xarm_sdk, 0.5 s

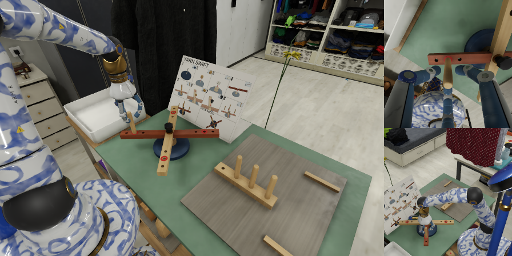R 389 245 991, -1 -2 -100, 19 -98 2, 32, tips 0 -24 146, 21 12 147, -21 12 146. Base. Camera 127 -372 1419, 54 56 -63, 70 -72 -4
arm.set_servo_cartesian([389.4, 244.6, 991.1, 179.1, 1.0, 11.0])
arm.set_gripper_position(192)
arm.move_thumb(0.0, -23.8, 146.2)
arm.move_index(20.8, 12.0, 146.5)
arm.move_middle(-21.0, 12.1, 146.4)
base.move(0.0, 0.0, 0.0)

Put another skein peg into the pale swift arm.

arm.set_servo_cartesian([403.1, 200.7, 1048.8, 179.3, 1.1, 11.9])
arm.set_gripper_position(196)
arm.move_thumb(0.0, -24.8, 146.2)
arm.move_index(20.9, 12.1, 146.5)
arm.move_middle(-21.3, 12.7, 146.5)
base.move(0.2, 0.1, 0.0)
